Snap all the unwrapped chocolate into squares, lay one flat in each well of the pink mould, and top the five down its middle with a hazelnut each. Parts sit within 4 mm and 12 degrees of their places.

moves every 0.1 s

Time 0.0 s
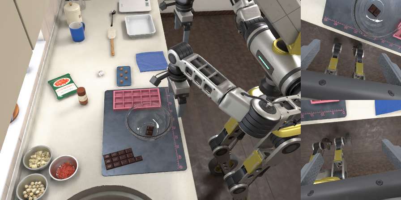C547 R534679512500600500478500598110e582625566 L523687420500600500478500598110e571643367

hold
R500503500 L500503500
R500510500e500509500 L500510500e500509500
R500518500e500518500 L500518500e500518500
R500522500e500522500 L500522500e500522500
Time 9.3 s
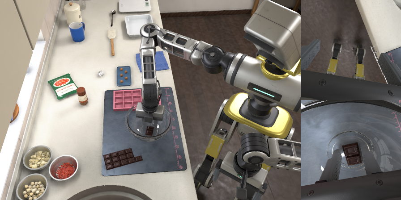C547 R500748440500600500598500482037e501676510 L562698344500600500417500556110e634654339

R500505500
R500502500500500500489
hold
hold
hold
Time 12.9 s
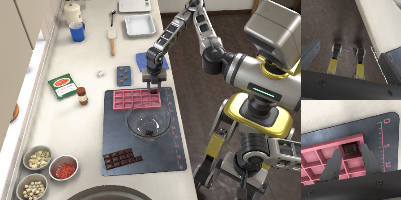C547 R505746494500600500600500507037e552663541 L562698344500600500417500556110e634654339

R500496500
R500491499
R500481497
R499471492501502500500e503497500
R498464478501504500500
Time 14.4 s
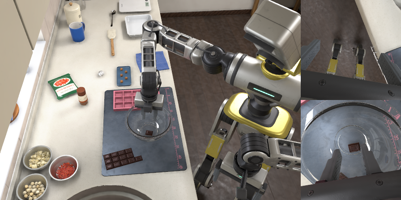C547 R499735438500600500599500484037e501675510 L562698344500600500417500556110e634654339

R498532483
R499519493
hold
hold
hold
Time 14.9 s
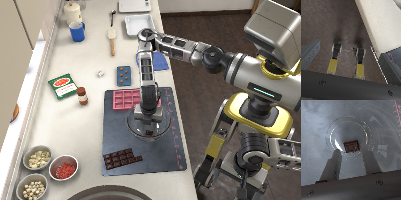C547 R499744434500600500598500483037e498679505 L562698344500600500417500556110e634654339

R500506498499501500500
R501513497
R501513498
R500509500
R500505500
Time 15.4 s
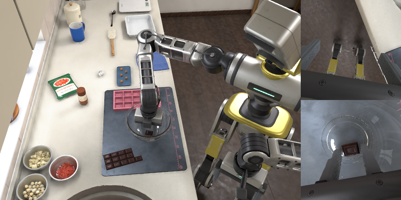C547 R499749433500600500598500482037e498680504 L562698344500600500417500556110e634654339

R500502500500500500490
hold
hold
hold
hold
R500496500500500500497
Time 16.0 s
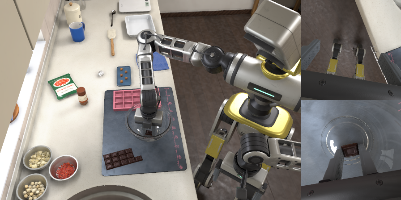C547 R499749433500600500598500482029e498680504 L562698344500600500417500556110e634654339

R500490501
R500478503500499500500
R501466508500498500500
R503457522500495500500
R505454536500493500500
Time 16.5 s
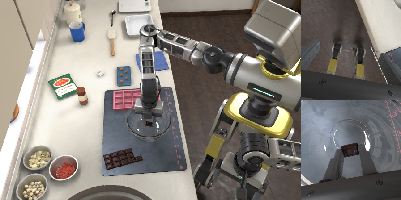C547 R499735438500600500599500486029e501674510 L562698344500600500417500556110e634654339

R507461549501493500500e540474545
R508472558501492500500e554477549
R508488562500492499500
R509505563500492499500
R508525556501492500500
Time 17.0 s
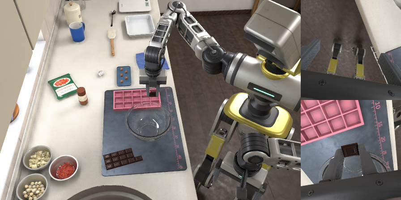C547 R503724469500600500600500500029e532661535 L562698344500600500417500556110e634654339

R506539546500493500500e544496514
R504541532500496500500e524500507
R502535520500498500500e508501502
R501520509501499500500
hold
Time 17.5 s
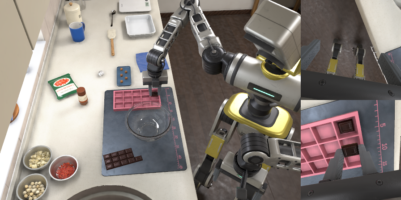C547 R505742485500600500600500508026e545660539 L562698344500600500417500556110e634654339

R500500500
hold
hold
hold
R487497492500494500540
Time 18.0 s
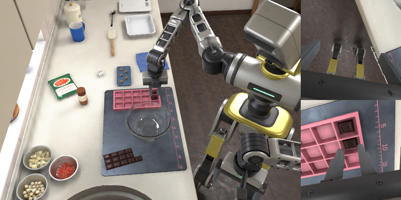C547 R505742485500600500600500508026e545660539 L562698344500600500417500556110e634654339

R472494483500487500540
R458495474500479500540
R450497466500472500514e445517476
R450499458500466500500e443522469
R453499454500463500500e447521464
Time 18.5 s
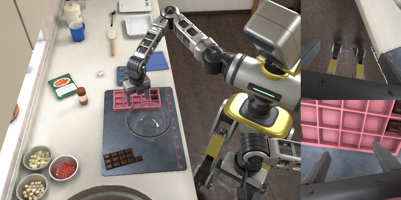C547 R486740472500600500590500543079e520667528 L562698344500600500417500556110e634654339

R458500450500461501500e451521458
R463501445500459501500e457522455
R470502441499459501500
R476504439499460501500
R481505438500461501500
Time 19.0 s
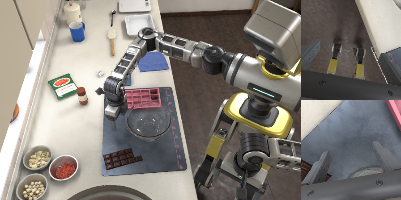C547 R465741438501600500528500596079e497679502 L562698344500600500417500556110e634654339

R484506436500463501500
R487508435500467501500e484512438
R490508437500472501500
R493506448500482501500
R495506461500491501500
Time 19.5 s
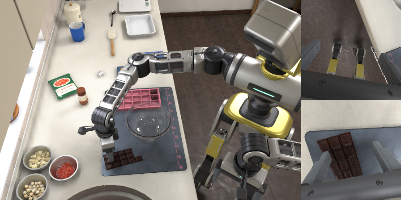C547 R459745405501600501473500596079e489686469 L562698344500600500417500556110e634654339

R497503479
hold
R499500501
hold
hold
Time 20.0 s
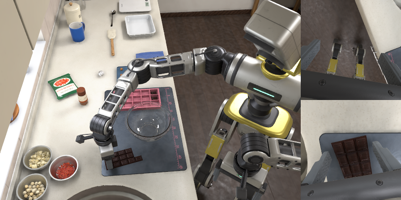C547 R458746399500600500470500595079e489687464 L562698344500600500417500556110e634654339

hold
R499507499
R499513498
R500513499
R501509500
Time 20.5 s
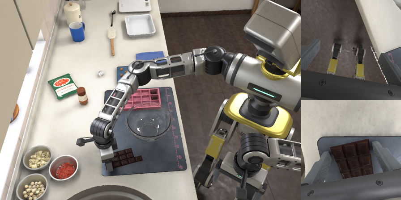C547 R458750399500600501470500595079e490688463 L562698344500600500417500556110e634654339

R500505500
R500502499499500500497
hold
R500500500
R500500500500500500497
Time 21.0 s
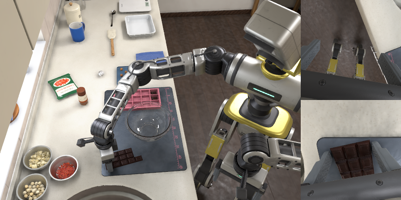C547 R458751399500600500470500595072e490689463 L562698344500600500417500556110e634654339

hold
R500500500500500500497
R500500500500500501500
R499499500499500505500
R498499500498500508500
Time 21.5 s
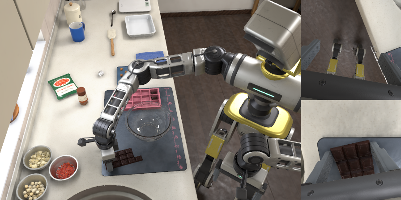C547 R458751399497600499470500595071e490689464 L562698344500600500417500556110e634654339

R492500499499500502500
R488501497502500494500
R491501496502500493500
R497500498501500497508
R499500500500500500500
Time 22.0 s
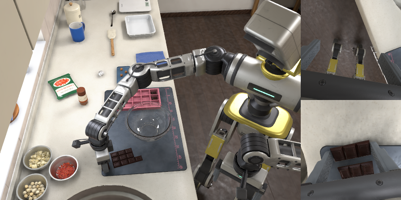C547 R454751398500600500470500595079e490689459 L562698344500600500417500556110e634654339

hold
hold
R500499500
R500495500
R500490500500503500497
R500489500500518500500
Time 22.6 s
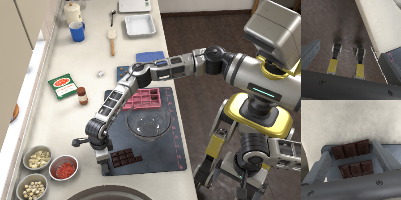C547 R454749398500600500472500596076e490688460 L562698344500600500417500556110e634654339

R500491501500534500497
R499493503500541500500
R499495504500542500497
R499498505500542500500
R498500506500542500497
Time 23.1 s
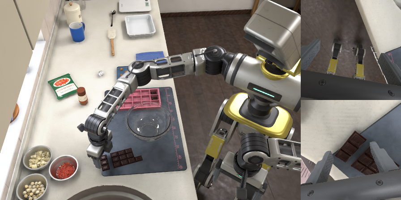C547 R453746399500600500543500590070e490687462 L562698344500600500417500556110e634654339

R498500506500542500500
R498500506500542500497
R498501508500540500500
R498501509500535500497
R499500505500521500500
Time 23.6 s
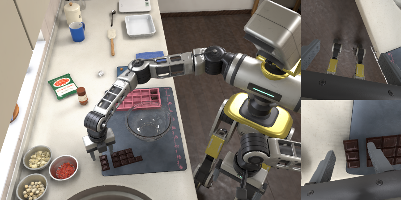C547 R452746403500600500593500536061e489688465 L562698344500600500417500556110e634654339

R500499501500507500497
hold
R500500500500500500497
hold
R500500500500500500497
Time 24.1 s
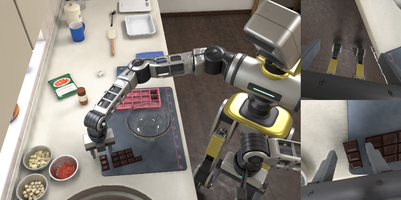C547 R452746404500600500596500529055e489688465 L562698344500600500417500556110e634654339

hold
R500501500500500500485
R500506500
R500512499
R500513499
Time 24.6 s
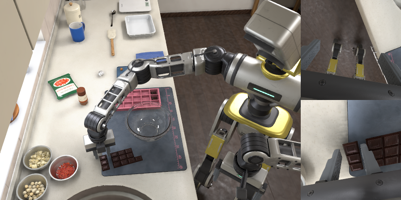C547 R452748403500600500596500529037e490689465 L562698344500600500417500556110e634654339

R500510500
R500506500
R500502500500501499490
hold
R500500500499500500500
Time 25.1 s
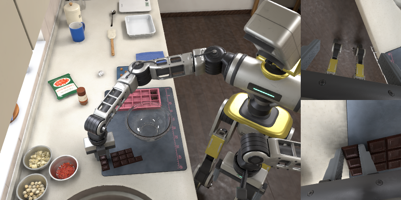C547 R452751403500600500596499528029e490690464 L562698344500600500417500556110e634654339

hold
R500500501501500501500
R500499501507500502497
R500498501512500503500
R499495501504500501500
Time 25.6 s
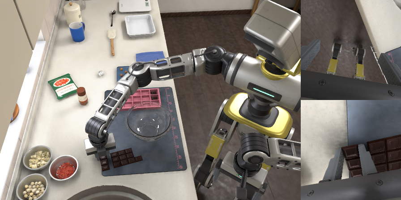C547 R452751404498600509596500529029e490689461 L562698344500600500417500556110e634654339

R499492502492500498500
R500485511490501498500
R502478521
R505479538499502499500
R508485555500503499500
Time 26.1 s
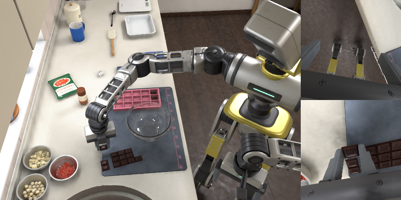C547 R453742413500600499596501527029e489686476 L562698344500600500417500556110e634654339

R512493564500504499500
R515497564500505500500
R520499563501505500500
R524500562501505499500
R530501559500505499500
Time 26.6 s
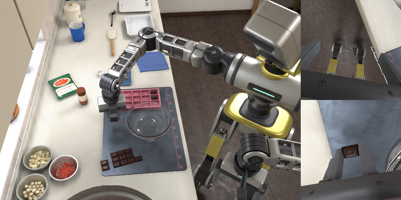C547 R461740444499600500598501520029e500676509 L562698344500600500417500556110e634654339

R537501554500505499500e538477546
R545501547500505499500e542478541
R552502539500505499500e544480535
R558504531500504499500e546481531
R560504522500503499500e543483523
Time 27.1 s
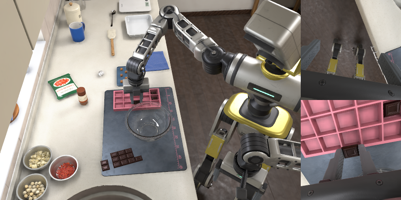C547 R488741472500600499600500510029e524664531 L562698344500600500417500556110e634654339

R553504513e534486515
R542503506501501499500e523491509
R524502502500501499500
hold
hold
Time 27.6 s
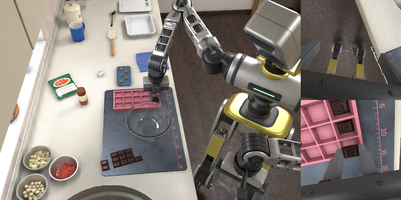C547 R506742476500600500600500508029e536660536 L562698344500600500417500556110e634654339

hold
R500506500
R500512500
R499511500
R500506500
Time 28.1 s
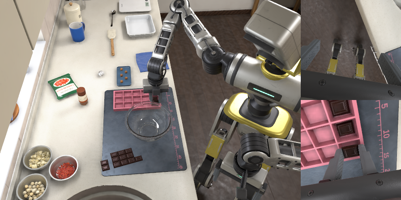C547 R506746476501600500600499508029e533660535 L562698344500600500417500556110e634654339

R500503500
R500501500500500501508
hold
hold
hold
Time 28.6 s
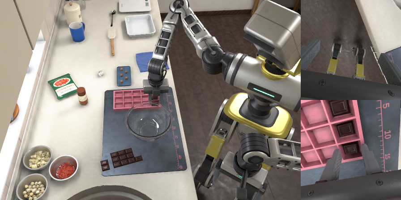C547 R506747476500600500600500508037e533660535 L562698344500600500417500556110e634654339

hold
R500496500
R498492500
R489488498
R476486496500499500500
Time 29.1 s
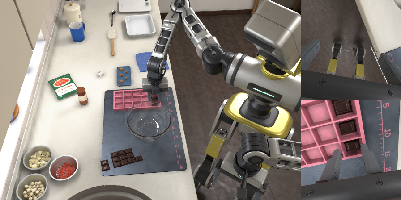C547 R504743475500600499600501508037e534660535 L562698344500600500417500556110e634654339

R460490492501498499500
R448494486501497500500
R444497479500496500500e460519479
R445499474500496500500e459522474
R449500467500496501500
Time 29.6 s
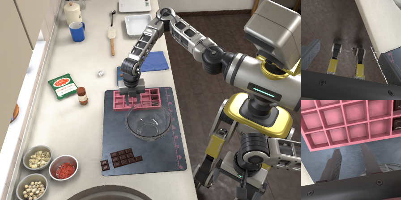C547 R477740466501600500599499513037e515668525 L562698344500600500417500556110e634654339

R455501460500496501500
R462502454500495501500
R468503449500495501500
R475504444500496501500
R481504442500496501500
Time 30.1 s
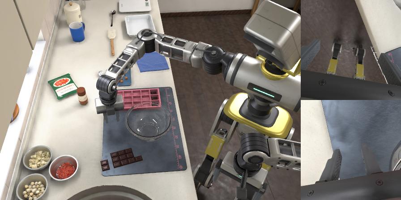C547 R458741440501600500598499522037e496680501 L562698344500600500417500556110e634654339

R486505441500496501500e481514446
R491506439500496501500
R495507439500497501500
R498508442500497501500
R500506451
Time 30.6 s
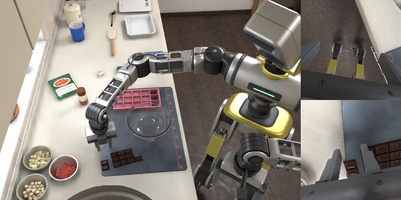C547 R454744408501600500596499528037e489687470 L562698344500600500417500556110e634654339

R501505464
R500503481
hold
R500500499500500501500
R500500500
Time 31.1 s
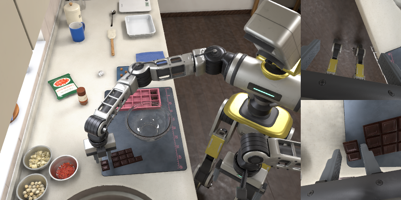C547 R454746398500600500596500529037e490688460 L562698344500600500417500556110e634654339

R500501500
R500507500
R500513500500501500500
R500512500
R500509500
